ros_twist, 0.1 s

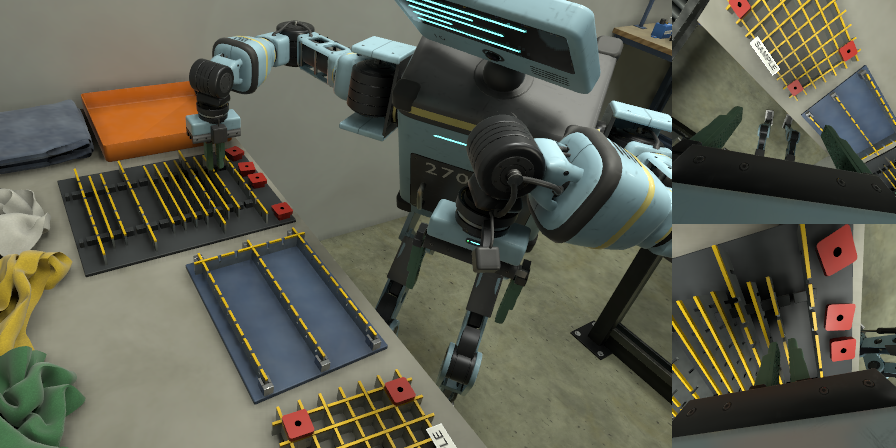R 199 -568 65, 0 -1 -100, -82 57 0, 13. L 540 59 257, 0 0 -100, 0 -100 0, 110. Base. Camera 1065 76 730, -74 -28 -61, -42 90 10

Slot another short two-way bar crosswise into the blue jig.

right_twist: {linear: {x: -0.003, y: -0.003, z: -0.003}, angular: {x: 0.04, y: -0.03, z: -0.03}}
right_gripper: {position: 0.013}
left_twist: {linear: {x: 0.000, y: 0.000, z: 0.000}, angular: {x: 0.00, y: 0.00, z: 0.00}}
left_gripper: {position: 0.110}
cmd_vel: {linear: {x: 0.000, y: 0.000}, angular: {z: 0.00}}
